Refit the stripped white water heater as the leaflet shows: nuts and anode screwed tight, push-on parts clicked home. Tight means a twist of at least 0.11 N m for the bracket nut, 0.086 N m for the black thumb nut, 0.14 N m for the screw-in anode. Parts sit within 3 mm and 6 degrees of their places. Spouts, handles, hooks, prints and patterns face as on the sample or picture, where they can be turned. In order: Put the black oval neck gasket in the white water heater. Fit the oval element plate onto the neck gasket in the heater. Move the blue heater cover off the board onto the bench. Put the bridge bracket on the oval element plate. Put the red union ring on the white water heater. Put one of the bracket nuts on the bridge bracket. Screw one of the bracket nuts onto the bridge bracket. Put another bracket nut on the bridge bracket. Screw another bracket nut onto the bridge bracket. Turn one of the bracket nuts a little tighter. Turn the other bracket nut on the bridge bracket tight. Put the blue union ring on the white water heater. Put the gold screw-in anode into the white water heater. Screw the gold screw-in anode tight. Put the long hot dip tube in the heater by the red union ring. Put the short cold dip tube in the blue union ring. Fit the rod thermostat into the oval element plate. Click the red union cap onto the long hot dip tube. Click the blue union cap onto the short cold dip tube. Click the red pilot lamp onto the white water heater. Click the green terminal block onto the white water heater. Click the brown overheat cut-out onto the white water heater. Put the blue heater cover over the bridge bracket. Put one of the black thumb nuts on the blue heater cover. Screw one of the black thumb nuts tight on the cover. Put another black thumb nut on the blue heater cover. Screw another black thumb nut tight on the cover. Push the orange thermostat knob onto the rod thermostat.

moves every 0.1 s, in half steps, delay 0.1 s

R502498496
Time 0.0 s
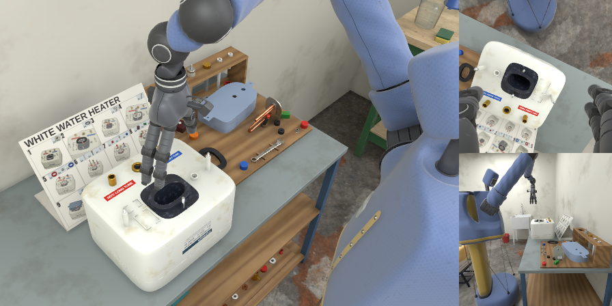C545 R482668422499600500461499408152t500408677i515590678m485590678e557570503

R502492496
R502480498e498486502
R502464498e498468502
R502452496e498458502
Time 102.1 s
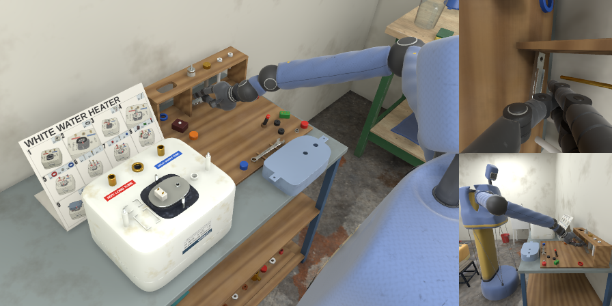C545 R498766594443561555456421543000t500526671i515529691m485531692e648669530

R477516520t500515487i500489499m500490499e466514502
R477508518t500517485i500491499e468510502
R483504515t500518485i500492499e472508502
R490508507t500517486m500490499e480508501
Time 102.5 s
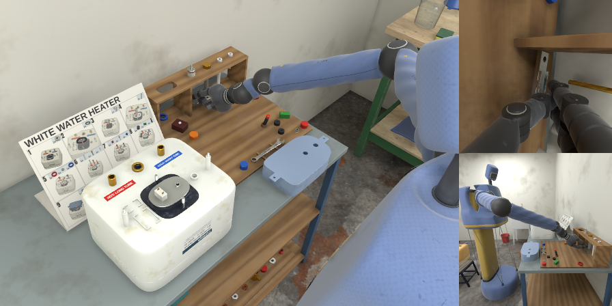C545 R494771598444561556457421543000t500525671i515530692m485531692e642672530

R496512500t500518486i500491498
Rt500517487i500490498m500490498
Rt500519486i500487497m500489498
R502498498t500518487i500486498m500486498
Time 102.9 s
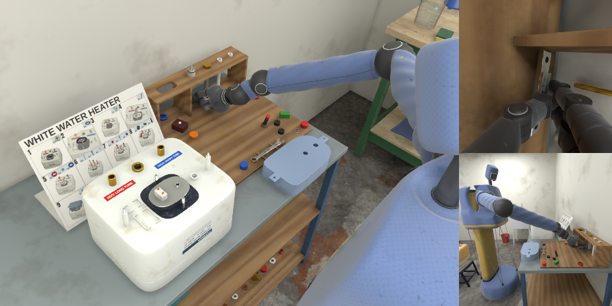C545 R492773600444561556457421543000t500527671i515530691m485531691e639673530

Rt500518487i500484498m500484498
Rt500518487i500482497m500483498
Rt500516488i500483498
R500498496t500516488m500482498
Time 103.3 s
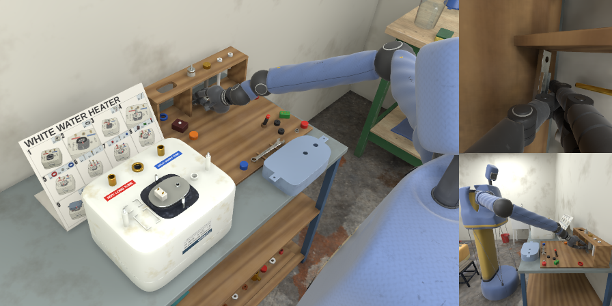C545 R492774600444561556457421543000t500528672i515530691m485532691e639673530

R500500496t500517488
R505500492t500517488i500482498m500481498
R517500481t500516489
R528498470m500481498
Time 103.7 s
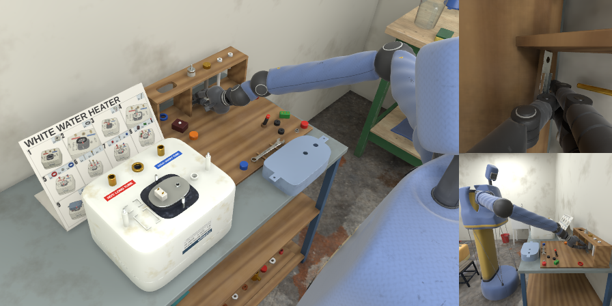C545 R493774599444561556457421543000t500529672i515532692m485533692e641673530

R536498464t500515489i500482498m500483498e536498496
R537498460e536494496
R537498460t500515490
R535498460i500483498m500482498
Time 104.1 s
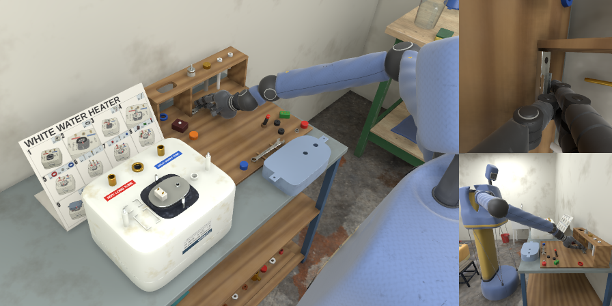C545 R500774592444561556457421543000t500529672i515532692m485533692e648672529

R537498460
R537498460t500513491m500481498
R539498459m500481498e542498491
R539498459i500482498m500481498e538496492
